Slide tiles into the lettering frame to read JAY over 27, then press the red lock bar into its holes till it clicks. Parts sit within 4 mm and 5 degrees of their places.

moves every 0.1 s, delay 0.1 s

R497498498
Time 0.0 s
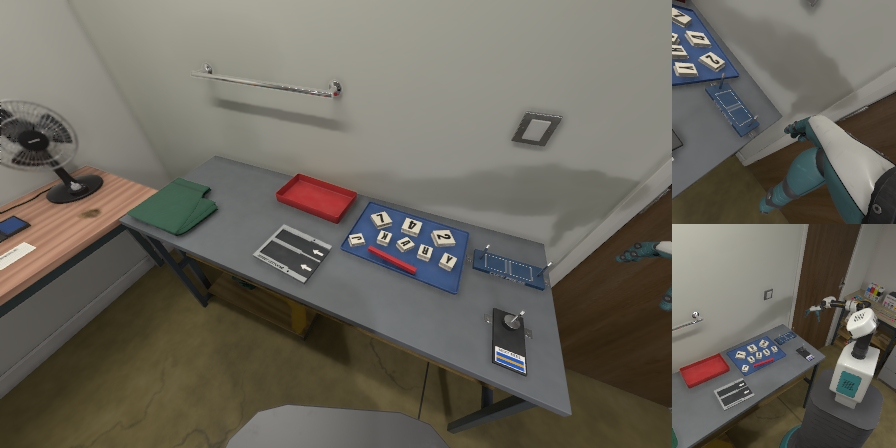C545 R666619322500600500506500600096t515488623i521606624m504606625r487607622l472604602e626544233 E504543

E503510
E511534
E520560
R498497497 E525573
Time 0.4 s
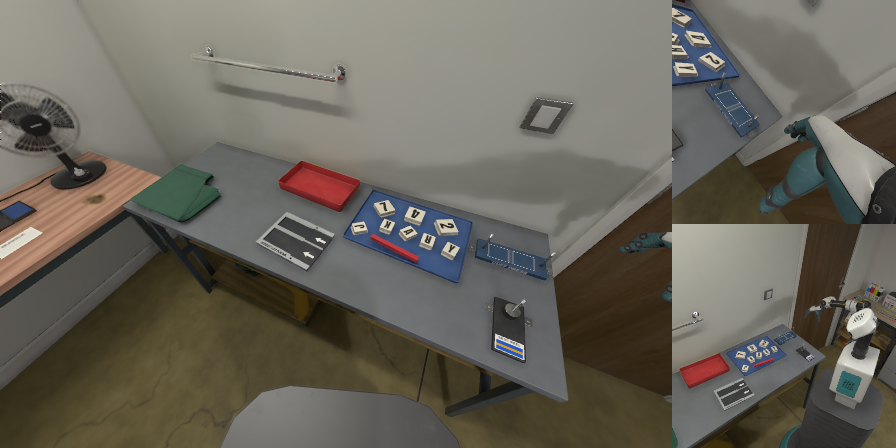C552 R669617317500600500510500600096t515488623i521606624m504606625r487607622l472604602e626540231 E506549

E522563
hold
hold
hold
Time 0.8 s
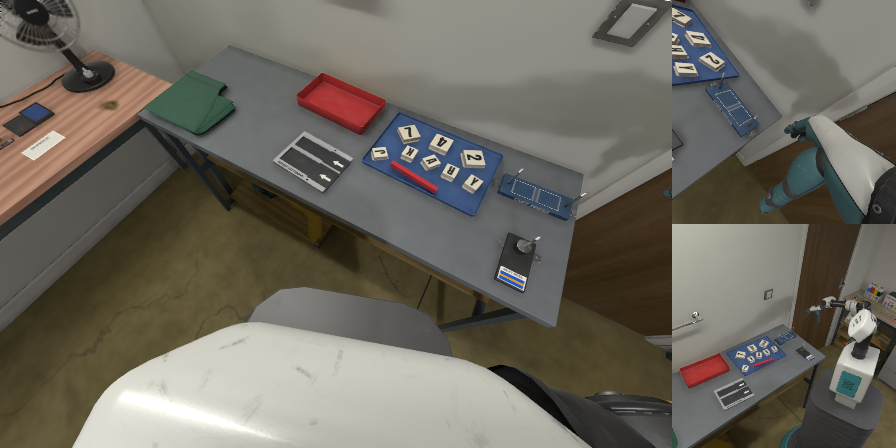C564 R676613308500600500517500599096t515488623i521606624m504606625r487607622l472604602e626536225 E510562

hold
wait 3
R497495498
R497489498e499489501
R496481498e498472507
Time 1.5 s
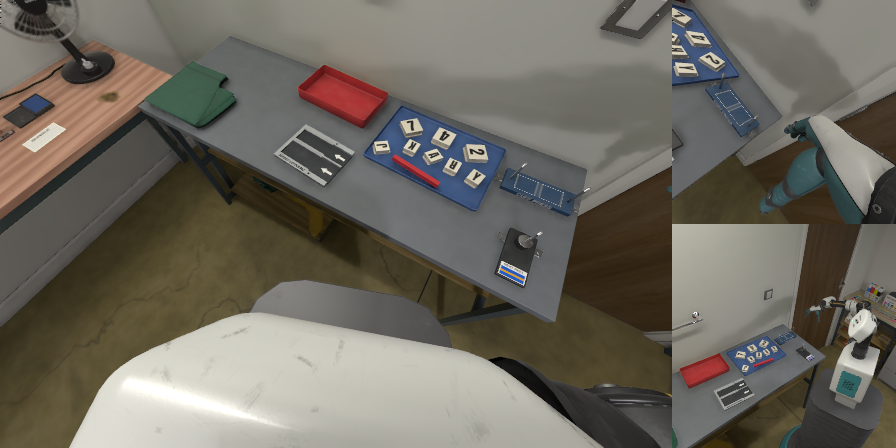C564 R676612308500600500517500598096t515488623i521606624m504606625r487607622l472604602e626536225 E510562

R497476498e497459513
R496482497e497466514
Re498482510
hold
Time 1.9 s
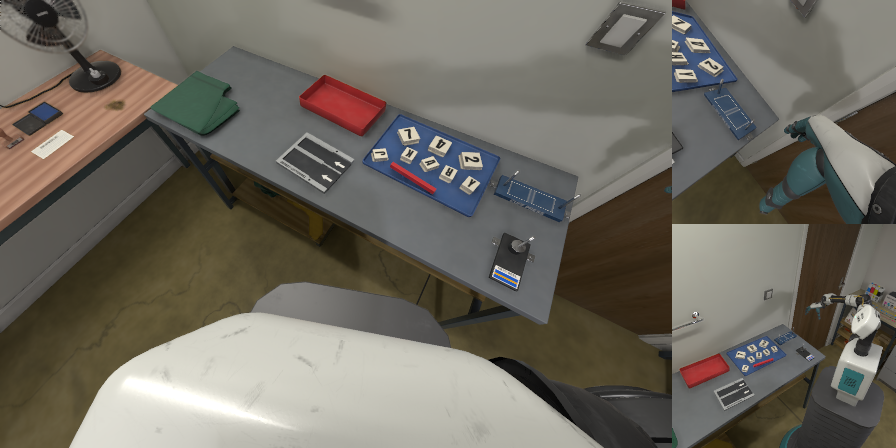C563 R676613310500600500517500598096t515488623i521606624m504606625r487607622l472604602e625530232 E510562

hold
hold
hold
hold
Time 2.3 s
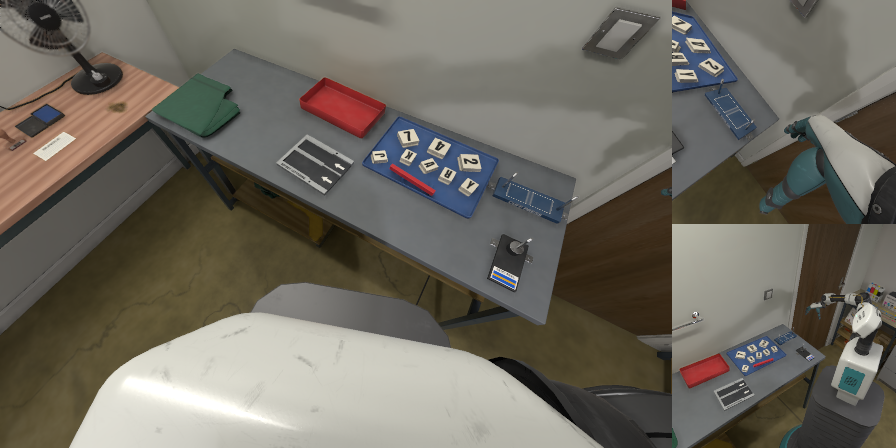C564 R676613310500600500517500598096t515488623i521606624m504606625r487607622l472604602e625530232 E510562

hold
Ri501500500r500492501l500499501
Ri502500500m501500500r500462496l502480507
Rm502500500r502438471l505448498
Ri502500500m502500500r502448450l507438471
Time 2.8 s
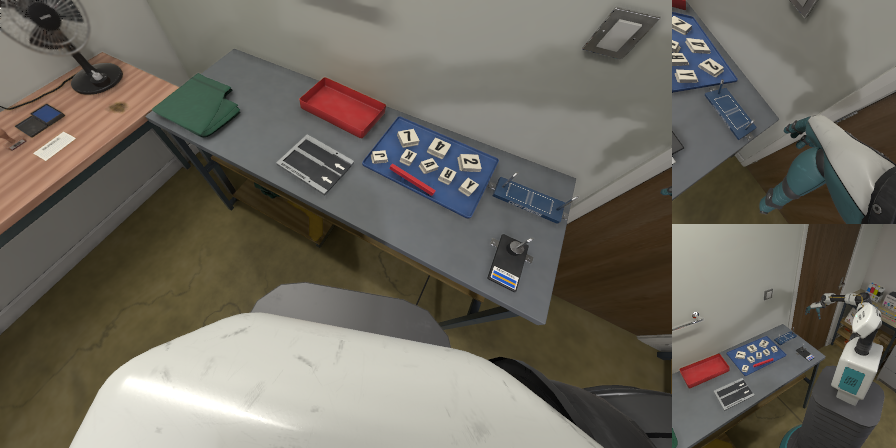C564 R676613310500600500517500598096t515488623i523605624m505606625r488552604l475563606e625530232 E510562

Rr503476452l505461452
Rl502488464
Rl500501484
Rr500500498
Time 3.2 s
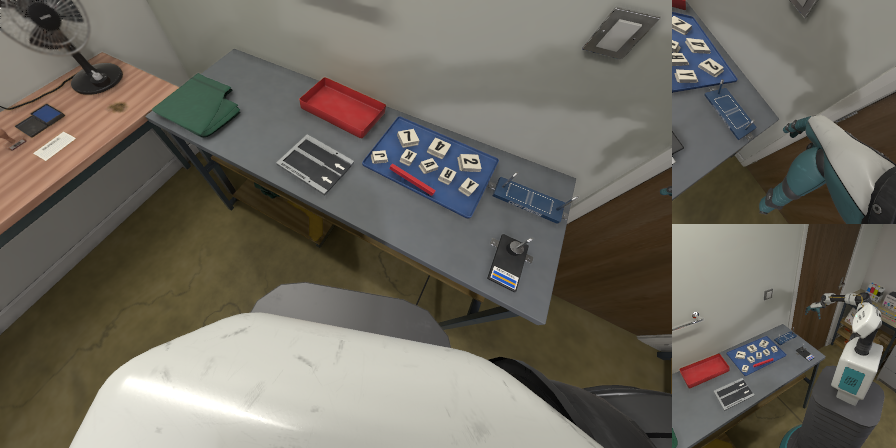C564 R676613310500600500517500598096t515488623i524605624m506606625r490540567l479539563e625530232 E510562

Rr500500499l500501497
R496499497
R495502495500500501500
R493506492499500503500
R491508489499500504500e503514489
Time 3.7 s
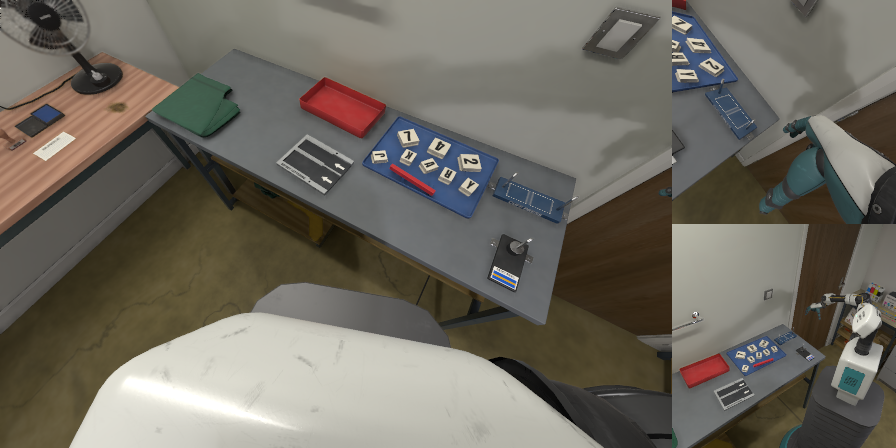C563 R675615309498600500517501598096t515488623i524605624m506606625r490540566l478540560e625531231 E510562

R489512488499501505500e504521482
R485516488499501506500e503527480
R483519488499500506500e502528482
R479522490499500507500e501534482
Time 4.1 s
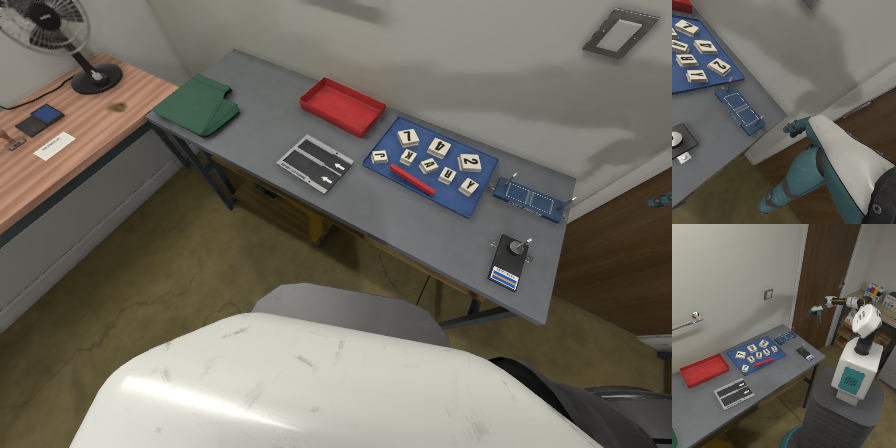C563 R671622305490600498518504598096t515488623i524605624m506606625r490540566l478540560e626540225 E510562

R476524492498500508500e500538482
R473525496498499508500e498543484
R470525501499499507500e495547488
R467524507499499507500
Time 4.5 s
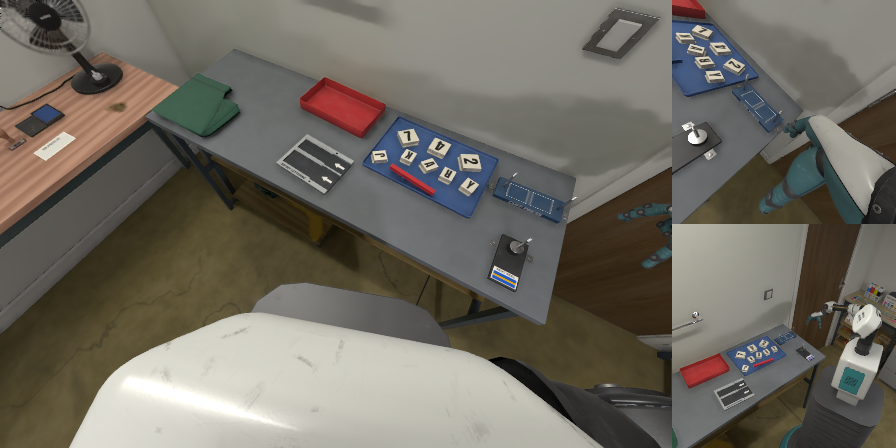C564 R661632303480598496516508598096t515488623i524605624m506606625r490540566l478540560e625555219 E510562

R464522512499499506500
R461521518500499506500
R460517523501500505500
R459513529501500504500
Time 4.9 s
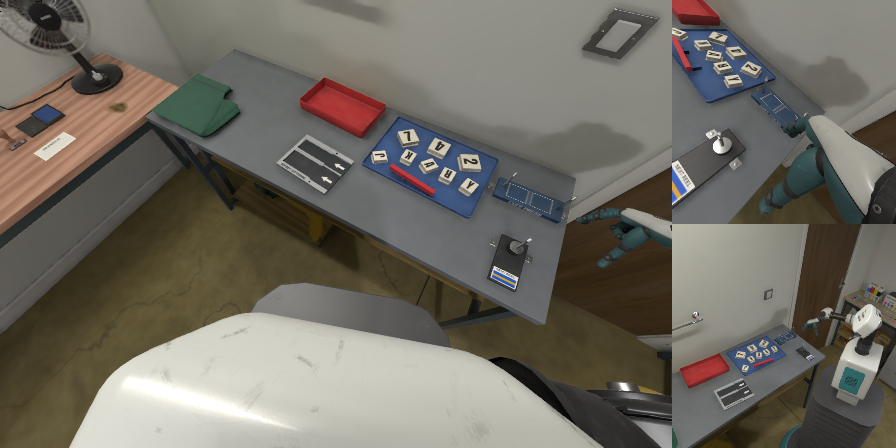C563 R648641309472596495515509598096t515488623i524605624m506606625r490540566l478540560e621575219 E510562

R460507532501500503500
R460502535502501502500
R461498536502501502500
R462493537503502501500
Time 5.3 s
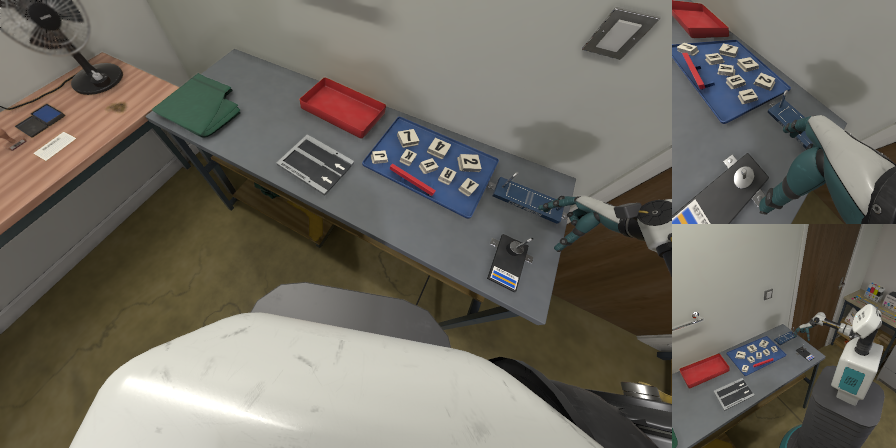C563 R630644324468595497515508599096t515488623i524605624m506606625r490540566l478540560e612593226 E510562

R464489536503503501500
R466486534503503500500
R469484532503503500500
R473482528503503500500
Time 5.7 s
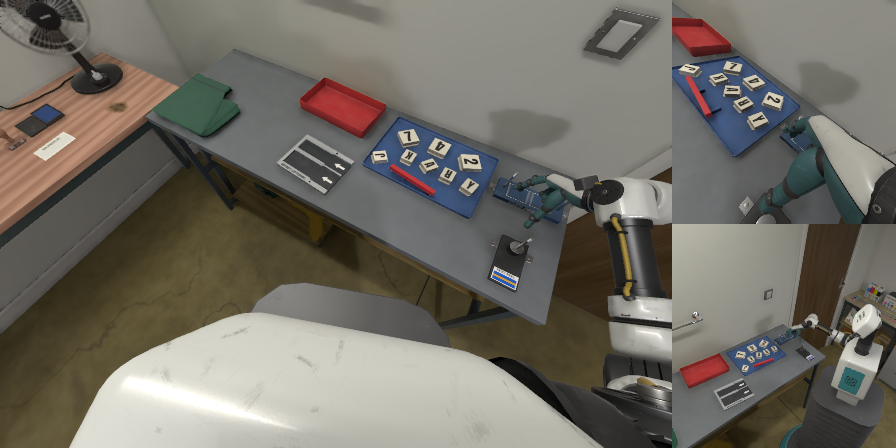C564 R617639338467594502519504598096t515488623i524605624m506606625r490540566l478540560e602605238 E510562

R477483524503503500500
R480484519503503500500
R484486515
R488489510502502500500
